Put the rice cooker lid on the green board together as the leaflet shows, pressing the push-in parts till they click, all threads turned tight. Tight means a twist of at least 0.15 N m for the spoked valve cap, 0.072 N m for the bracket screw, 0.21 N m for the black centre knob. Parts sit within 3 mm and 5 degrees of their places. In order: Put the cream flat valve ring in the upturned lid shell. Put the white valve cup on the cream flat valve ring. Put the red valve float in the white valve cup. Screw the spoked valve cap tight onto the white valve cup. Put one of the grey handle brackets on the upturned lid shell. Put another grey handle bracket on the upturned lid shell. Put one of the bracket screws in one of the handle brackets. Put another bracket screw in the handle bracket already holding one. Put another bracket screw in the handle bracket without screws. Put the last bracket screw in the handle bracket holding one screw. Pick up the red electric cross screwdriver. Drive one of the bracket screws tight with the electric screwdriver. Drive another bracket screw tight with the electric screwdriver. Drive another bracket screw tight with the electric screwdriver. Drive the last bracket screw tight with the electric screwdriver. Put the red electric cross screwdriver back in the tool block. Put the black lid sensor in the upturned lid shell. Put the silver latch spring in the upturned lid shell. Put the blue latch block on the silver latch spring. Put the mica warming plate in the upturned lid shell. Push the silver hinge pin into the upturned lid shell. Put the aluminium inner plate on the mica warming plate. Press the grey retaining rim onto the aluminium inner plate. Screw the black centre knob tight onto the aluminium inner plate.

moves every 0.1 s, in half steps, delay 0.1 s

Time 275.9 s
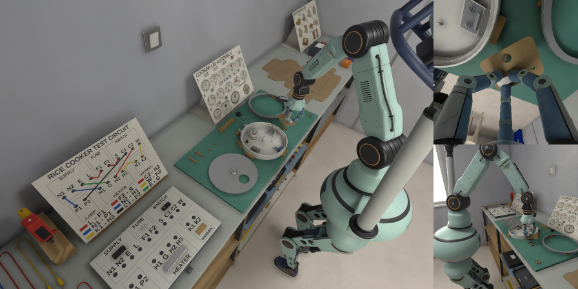C548 R597719485500600500579500562013t500486646i512507646m487507646e619585440

R418500416500570500500
R423500420500566500500m509492495
R428500425499562503500
R435500435499556503500
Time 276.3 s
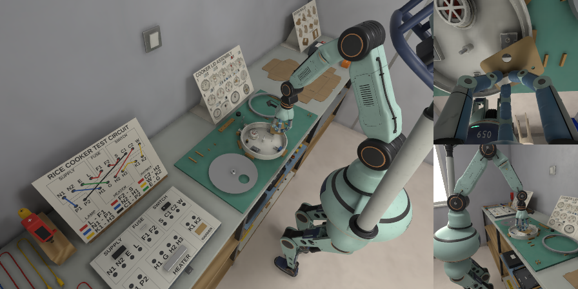C548 R582719469500600501597500523013t500486646i512507646m487507646e611583431

R447500444498548501500
R455500456498538501500
R465500466499530503500
R477500478499520503500t500507497i493496497m508493496
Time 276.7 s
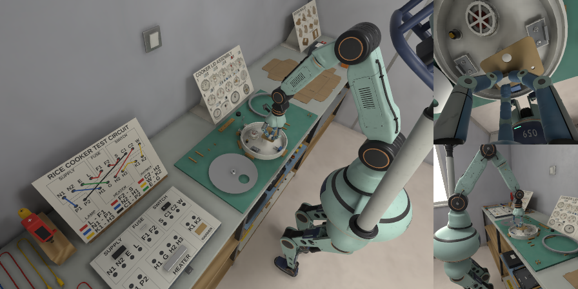C548 R572719459500600500600500493013t500486646i512507646m487507646e607583427

R488500486500512500500t500506497i495497497m506494496
R495500494
Ri495497497
R500500500498500501500
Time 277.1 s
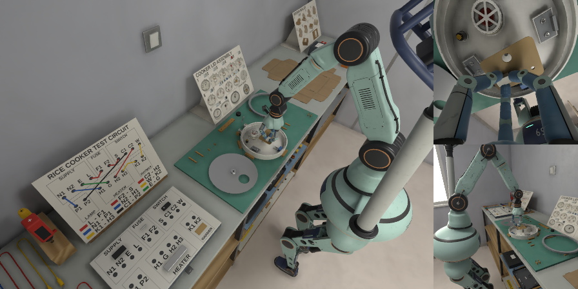C548 R570719457500600500599500488013t500485646i512507646m487507646e606583426

hold
hold
R499504503499498503500
R499508503
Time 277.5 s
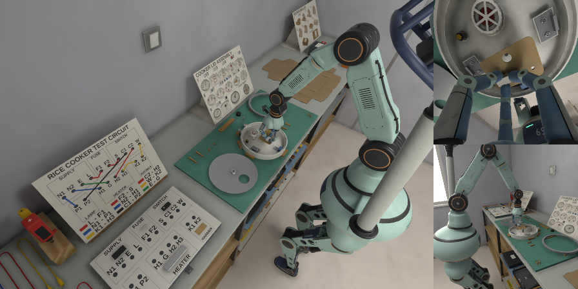C548 R570719457498600499599501488013t500485646i512507646m487507646e606583426

R501514502498498501500
R501520502498498501500
R499520503
R500516500
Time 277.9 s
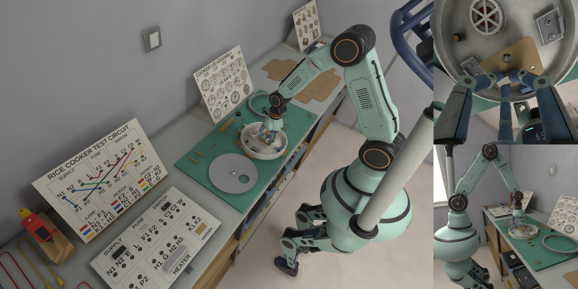C548 R570723458498600498599502489013t500485646i512507646m487507646e604585429

R500510500
R500506500
hold
hold
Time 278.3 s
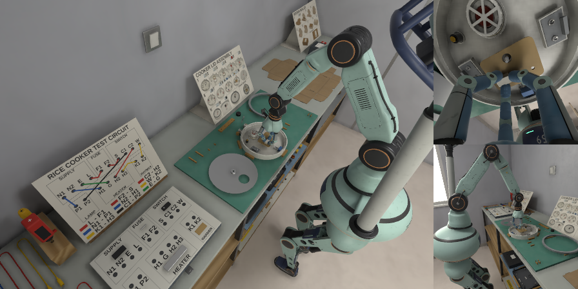C548 R570724458498600499599502489013t500485646i512507646m487507646e603586429

hold
R500502500i496497498m506493496
R500506500502500499500
hold
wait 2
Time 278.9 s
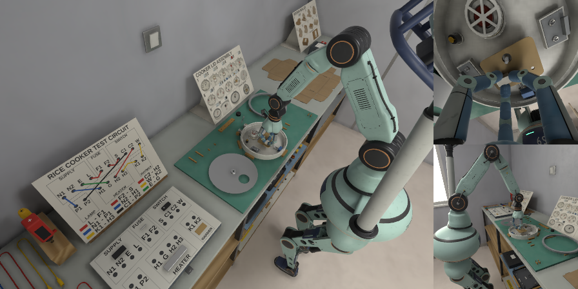C548 R570725458498600499599501489013t500485646i512507646m487507646e603587429

R502500499499498498500
R501502497
R499506498497500499500
R500506500
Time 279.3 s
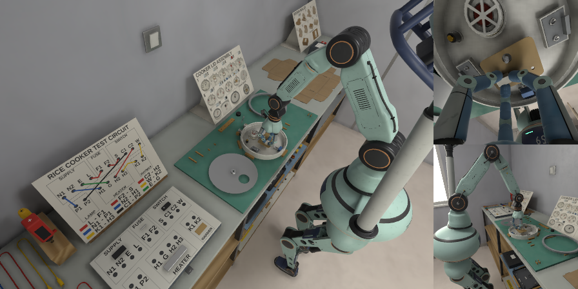C548 R570726457499600498599500490013t500485646i512507646m487507646e602587430

R501504502500500500500
hold
hold
hold
R500504500
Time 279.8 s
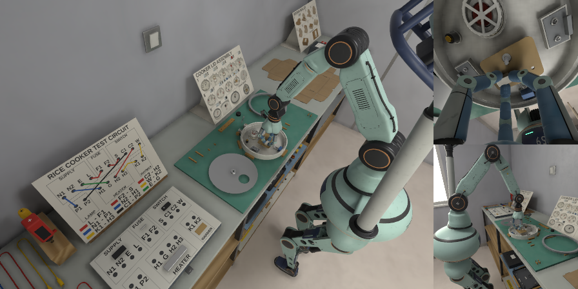C548 R570726458499600498600501490013t500485646i512507646m487507646e602588430

R500510500
R500512500
R500510500
R500506500
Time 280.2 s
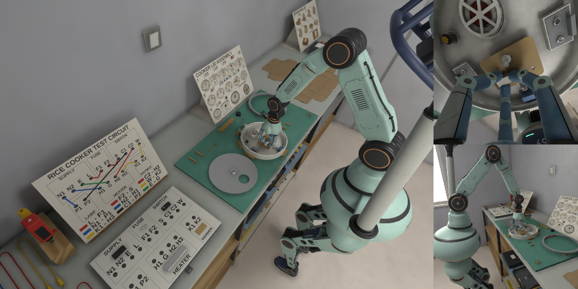C548 R570729458499600498600500490013t500485646i512507646m487507646e601589431

hold
hold
R500502500
R500504500501502502500
R500506500
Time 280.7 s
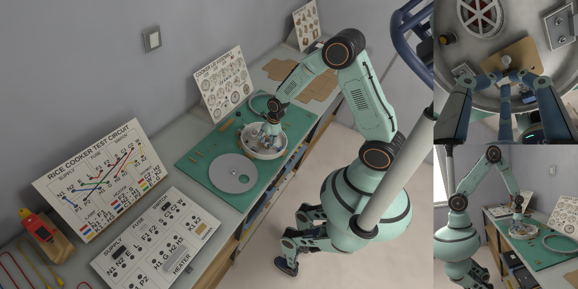C548 R570730458499600499599501489013t500485646i512507646m487507646e601589432

R500506500
hold
hold
hold
R500504500
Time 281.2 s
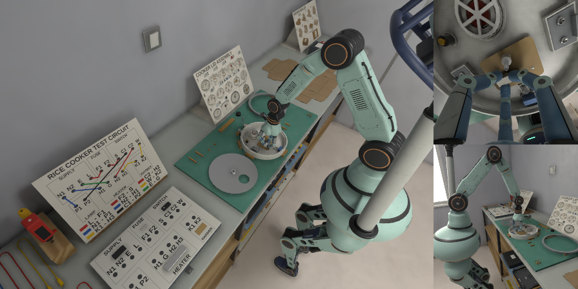C548 R570730458499600499599501489013t500485646i512507646m487507646e600590432

R500508500
R500508500t499507497i497497498
R500508500t500506498i498498499m505495497
Rt500502499i499499499m502498499
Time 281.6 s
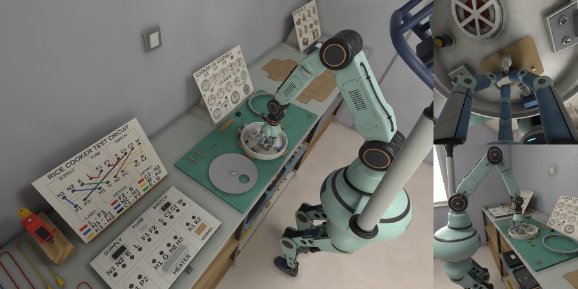C548 R570732458499600499599501489013t500485646i512507646m487507646e600591433

Rt500499500i501501500m499500500
Rt500496500i503502500m497501500
Rt500495500i504502500m496502500
hold
Rt500497500m497502500
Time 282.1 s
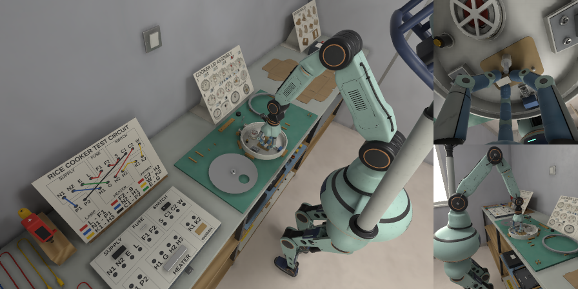C548 R570732458499600499599501489020t500482646i515508646m484509646e600591433

Rt500498500i502501500
Rm498501500
hold
Ri502501500
Ri502501501
Ri501501501
R500498500i500500501m500500501
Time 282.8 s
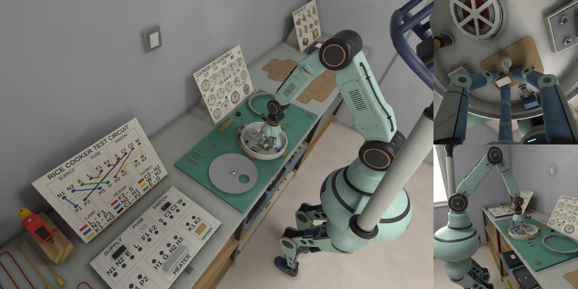C548 R570732458499600499599501489025t500479646i517510646m482510646e600591433

R500488500m501499500
R500474500
R502452499501500497500m501500500
R502436499i501501500m500501500
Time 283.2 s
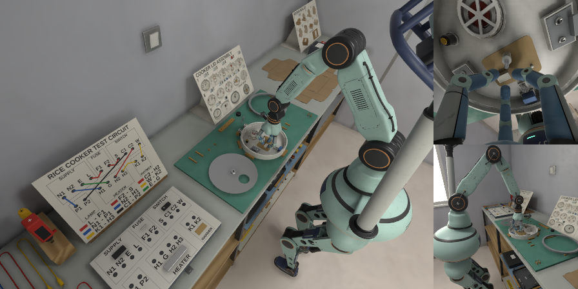C548 R570726458499600499599501489025t500479646i518510646m482510646e602587430

R499444498
R499464498
R498482501
hold
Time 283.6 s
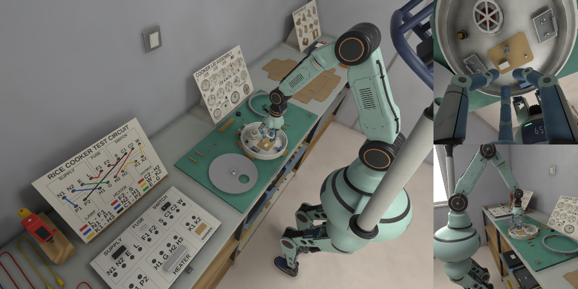C548 R570717457500600499599500489026t500479646i518511646m482510646e607582426

R500500500502500499500
hold
R500500500
Rt500499501m499500501
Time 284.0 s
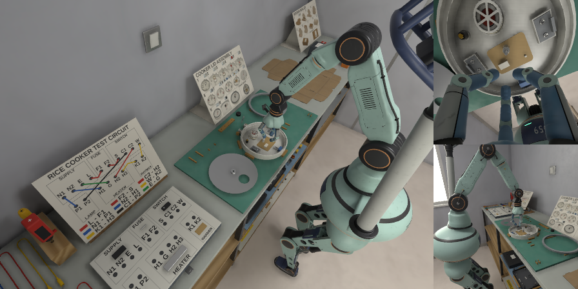C548 R570717457500600500599500489026t500479646i519511646m482511646e607582425

Rt500491503i507504503m492504503
Rt500471506i524514506m475514506
Rt500456504i541524503m459524503
Rt500452498i544526497m456526497
Ri532518494m468519494
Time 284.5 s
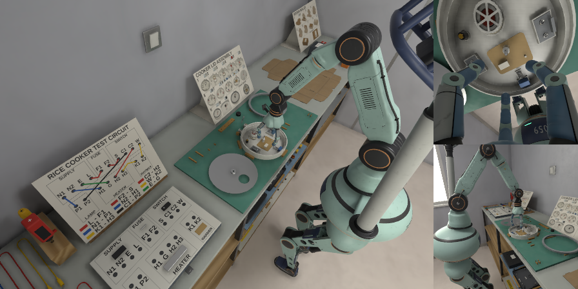C548 R570717457500600500599500489110t500437652i554531652m446531652e607582425

Rt500480495
Rt500491497
Rm498501499
R499500503t500506500i495497500m505497500
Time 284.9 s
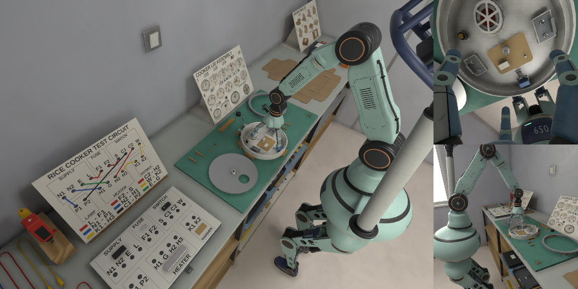C548 R570717457500600500599500489142t500417647i570540647m429541647e607582425

R495500512t500514500i490494500m510494500
R489500522i490494500m510494500
R482502532t500509499i491495499m509495499
R478502541500502500500t500506500i491495500m509495500
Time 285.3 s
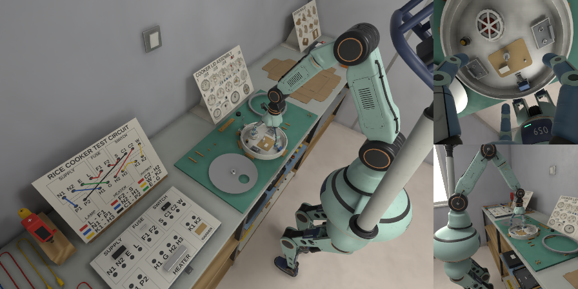C548 R568717462500600500599500489121t500431647i559534647m441534647e606584427

R476500546t500505500i490495500m510494500
R477500543500502500500t500505500i489494500m510494500
R477500543t500506500i490494500m510494500
R477502543500502500500t500508500i490494500m510494500
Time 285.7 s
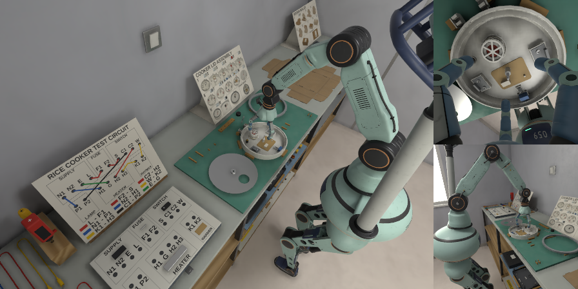C548 R563717471500600499599500488099t500438647i547527647m452528647e603588432

R476500546t500508500i490494498m510494499
R475500544t500509500i490494495m510494496
R477502543500502500500t500509500i490494491m510494492
R477502543t500509500i488493488m512493487
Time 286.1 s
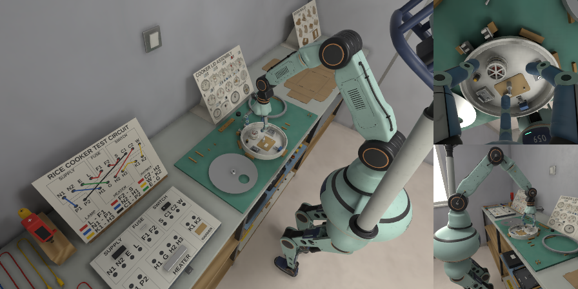C548 R557718482501600499599499486068t500450647i533519640m467519641e600594437

R477500543t500511496i490494491m510494490
R477500543501502502500t500512492i491495495m509495494
R477500543t500512488i492495498m509495498
R477502543500502500500t500511489i494497499m505497499
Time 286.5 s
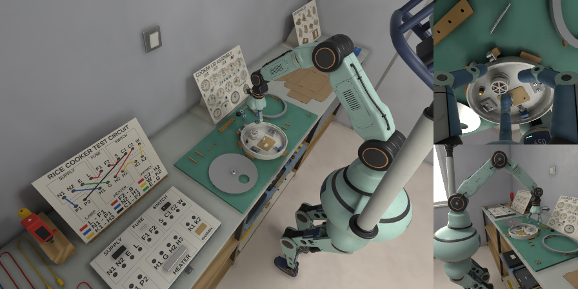C548 R552718492500600499599500485041t500465637i522512633m478513633e598600442

R477502543t500510493i495497499m505497499
R478502545t500507497i496498500m504498500
R478504545t500506499m504498500
R478508541501502502500t500505500
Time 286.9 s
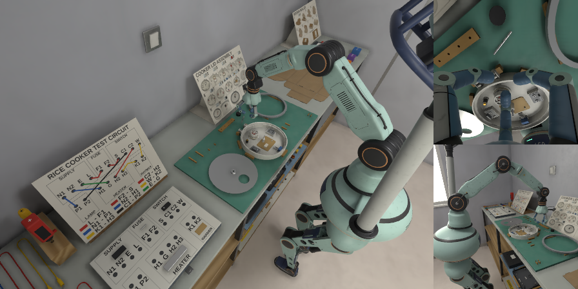C548 R547718500500600499599499485029t500474632i518510633m482510633e595607447

R480516535t500505500
R485524528t500503500i498499499m501499499
R491530518t500503498i495497497m504498497
R494532510t500501500i499499500m501499500
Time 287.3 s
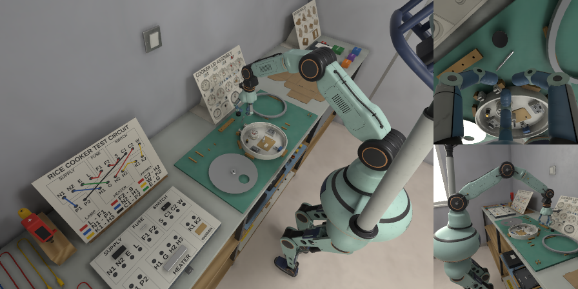C548 R544724507500600499599500484021t500479632i514508631m485509631e593616451

R497528504t500502499i497498499m503498499
R500524500t500500501i501501501m499500501
R500514500t500501501i502502501m498501501
Rt500501501i503502501
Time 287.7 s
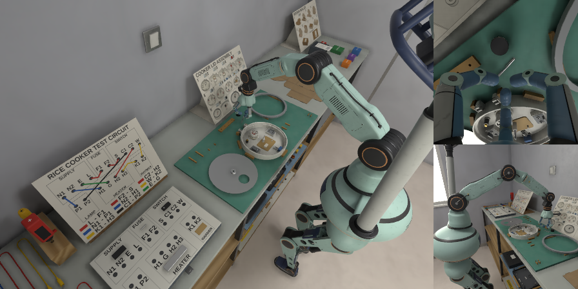C548 R544728507500600499599500484021t500480632i515509632m485509632e592619452

hold
R500500500
R500502500
R497508504
R496514506501498497500
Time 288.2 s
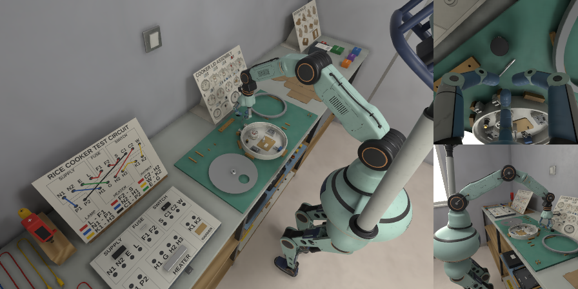C548 R543729507500600499599500484022t500481633i517510632m484509632e592620453

R496522506
R496528502
R500528500
R500522500
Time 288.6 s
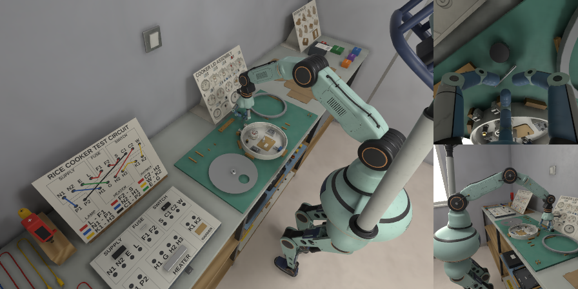C548 R543734508501600499599499485022t500481633i517510632m484509632e591624454

R500512500
hold
hold
hold
Rt500505500i496497500m504498500
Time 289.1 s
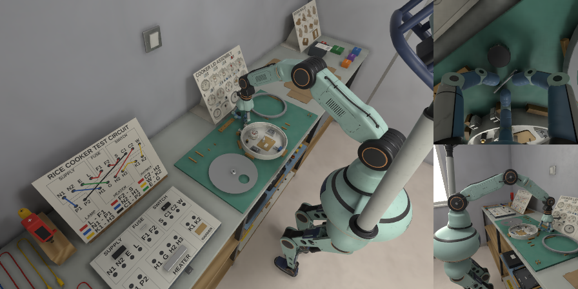C548 R543736508501600499599499485022t500481633i517510632m484509632e590625454

hold
Rt500505500i496497500m504498500
Rt500504500i496498500m504498500
Rt500504500i496498500m504498500
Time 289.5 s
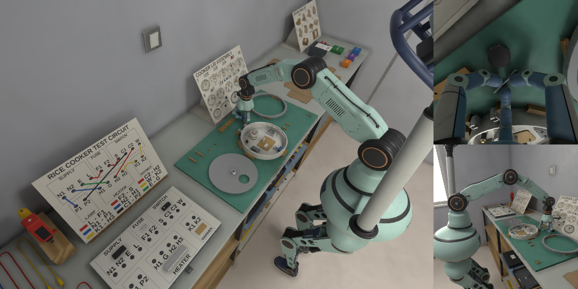C548 R543736508501600499599499485012t500487633i512507633m488507633e590625454

Rt500504500i495498500m504498500
Rt500504500i495498500m504497500
Rt500505500i495497500m504497500
Rt500505500i496497500m504497500
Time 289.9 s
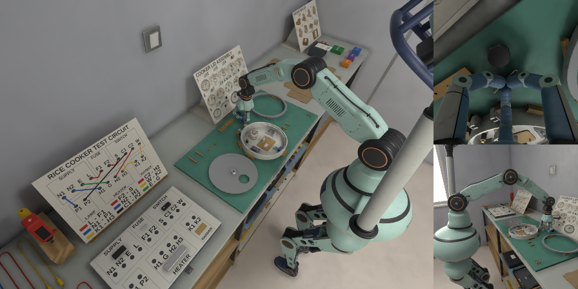C548 R543736508501600499599499485001t500492633i507504633m492504633e590625454

Rt500501499i499499499m501500499
Rt500503498i496497497m504498497
Rm505498497
hold
hold
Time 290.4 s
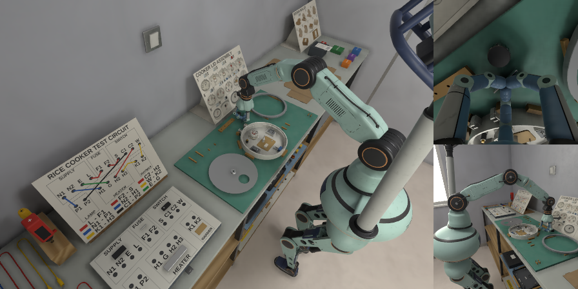C548 R543736508501600499599499485000t500492633i507504633m493504633e590625454

R500490500
R500478500m504498497
R500470500
R500466500
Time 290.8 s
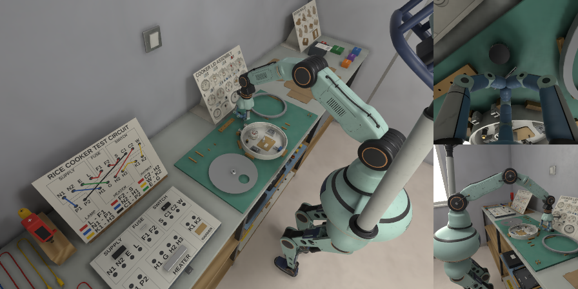C548 R543732508501600500599499485000t500492633i507504633m493504633e591622453

R500464500
R500464500500498500500
R500466500500496500500
R499466498499494498500
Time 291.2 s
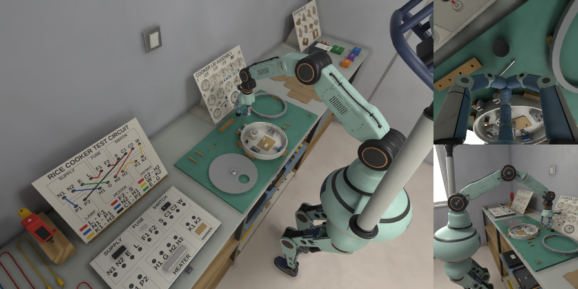C548 R543723508501600500599499487000t500492633i507504633m493504633e592618452

R500470496497486499500
R498478492496474497500
R499488489495462496500
R497496486494452497500
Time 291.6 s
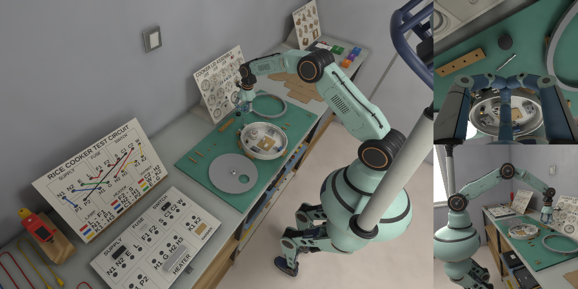C548 R543719506503600497599497510000t500492633i507504633m493504633e593616451

R495500482491438496500
R496502479490428494500
R497502477487420496500
R497500477485416497500
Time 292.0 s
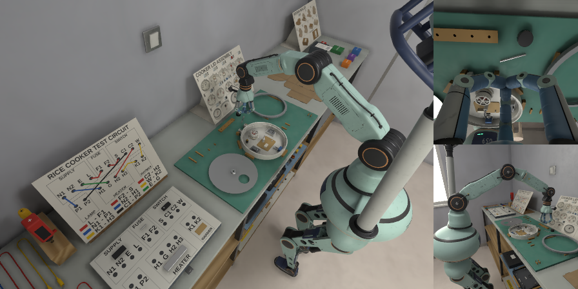C548 R542719502509599493583497555000t500492633i507504633m493504633e590618450

R496500475483412498500
R496500475481412498500
R496500475478414500500
R496502475476414501500
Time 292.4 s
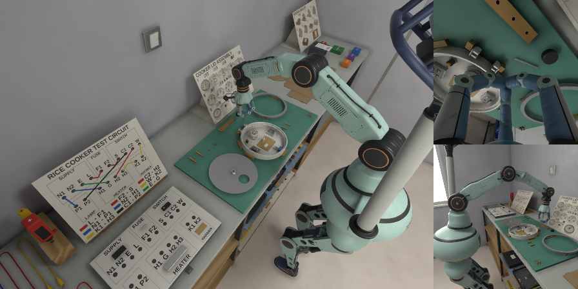C548 R542719495517598486523509597000t500492633i507504633m493504633e588620449

R496502475477414503500
R496500475475416504500
R496500475473420505500
R497502477473422505500
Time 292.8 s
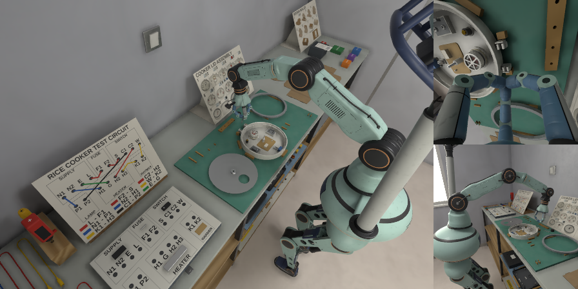C548 R541719490523595482468525591000t500492633i507504633m493504633e585624448

R496500479476432506500
R498504483478444505500
R498518488482456505500
R500532491486468503500
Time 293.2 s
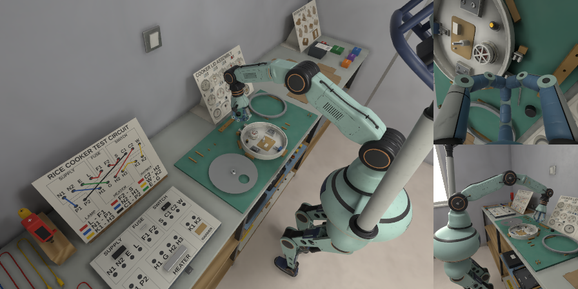C548 R541722486529593477430537561000t500492633i507504633m493504633e583628448

R500534496492484502500
R499530498
R500518500
R500508500
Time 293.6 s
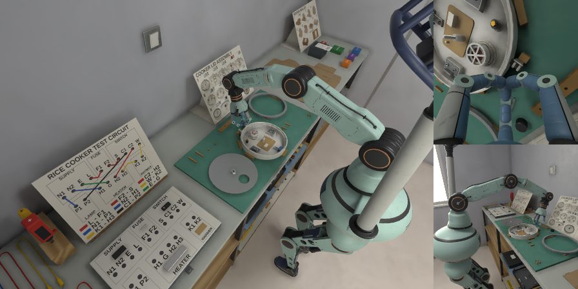C548 R541727486530592476427538557000t500492633i507504633m493504633e582632449

hold
hold
hold
R500488500
R501476502
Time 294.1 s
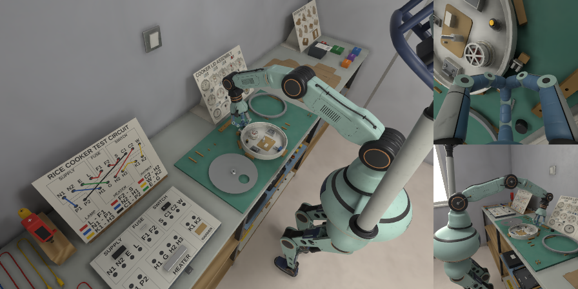C548 R541726486530593477427538557000t500492633i507504633m493504633e582632449

R501462511505498504500
R502454526507500510500
R504464547514500518500t500500499i499499498m501500498
R506484569520500526500t500493500i505503499m495503499
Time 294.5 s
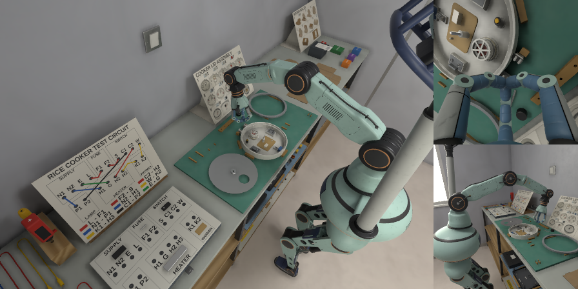C548 R541718492522596482424528559000t500492633i507504633m493504633e585623449

R506498578525500530500t500489499i510505499m491505499
R507508575524502528500t500490500m491505500
R504528556518502522500
R501548533511500512500
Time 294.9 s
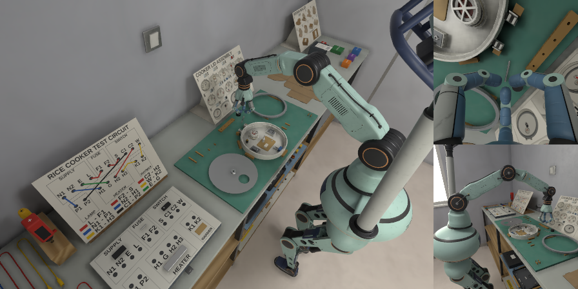C548 R541719506504600496422506562019t500482632i515508632m485508632e592618452

R500544513505500506500
R499530503
R500514500
R500506500
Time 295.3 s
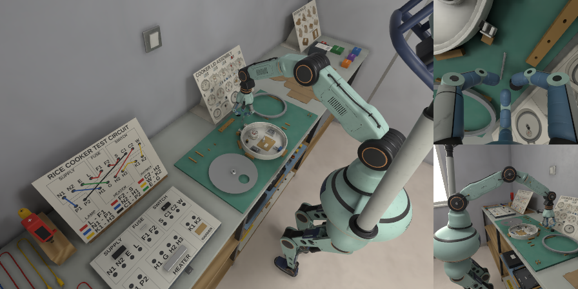C548 R541728509500600500422500562022t500481633i516509632m483509632e591621453

hold
hold
R500500500500506500500
R500500500500514500500
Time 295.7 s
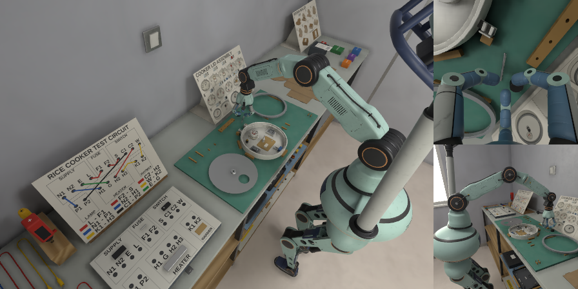C548 R541728509500600500422500563022t500481633i516509632m483509632e591621453

R502500499500524500500
R502502499500532500500
R502502499500546500500
R501502497500560500500
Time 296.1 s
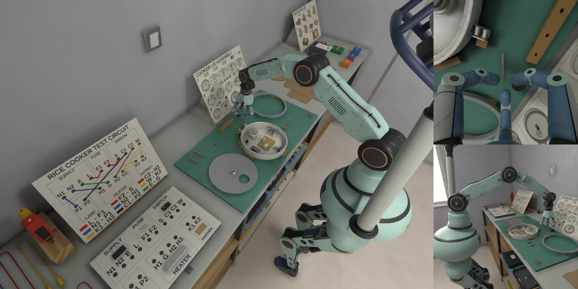C548 R542728509500600500437500578022t500481633i516509632m483509632e591621453

R503502496500572500500
R504504498500582500500
R504504498500590500500
R504504498500594500500
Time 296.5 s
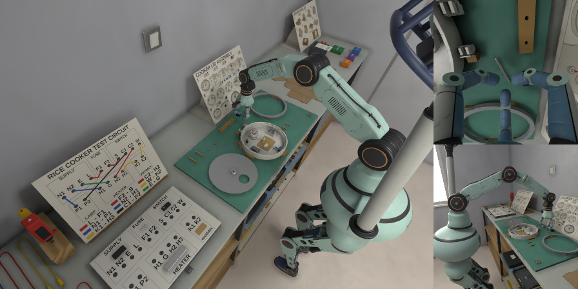C548 R542729509500600500499500600022t500481633i516509632m483509632e592621453

R504504498500594500500
R504504498500596500500
R504504498500594500500
R504504498500592500500
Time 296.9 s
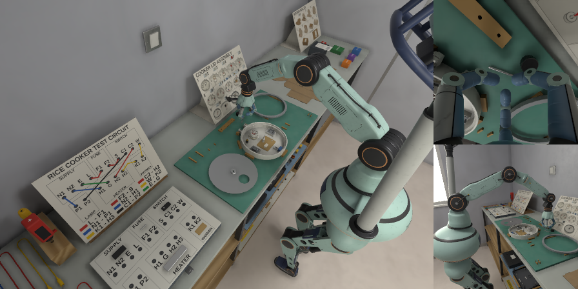C548 R543730508500600500565500576022t500481633i516509632m483509632e592621453

R504504498500592500500
R503504496500588500500
R501502497500576500500
R502502499500564500500
